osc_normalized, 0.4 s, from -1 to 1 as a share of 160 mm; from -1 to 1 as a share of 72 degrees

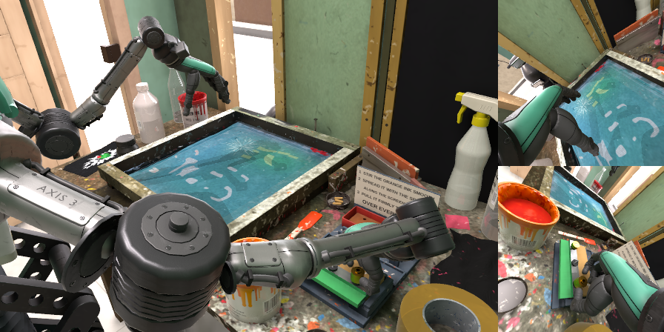R 528 -399 72, 1 4 -100, 33 94 4, 18, tips 17 23 107, 17 70 108, 6 43 71, -10 41 62, -22 40 56. L 556 125 234, 0 0 -100, -100 0 0, 96, tips 15 12 123, 21 -106 124, 4 -106 125, -13 -107 122, -28 -104 102. Base. Camera 118 -705 597, 48 72 -51, 81 -58 -7

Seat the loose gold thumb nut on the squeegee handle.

[0.002, -0.001, 0.012, 0.000, 0.000, 0.000, 0.61, 0.000, 0.000, 0.000, 0.000, 0.000, 0.000, 0.000, 0.002, 0.010, 0.000, -0.005, 0.010, -0.002, 0.000, 0.014, 0.000, 0.000, 0.000, 0.000, 0.000, 0.000, -1.00, 0.000, 0.000, 0.000, 0.000, 0.000, 0.000, 0.000, 0.000, 0.000, 0.000, 0.000, 0.000, 0.000, 0.000, 0.000, 0.000, 0.000, 0.000]
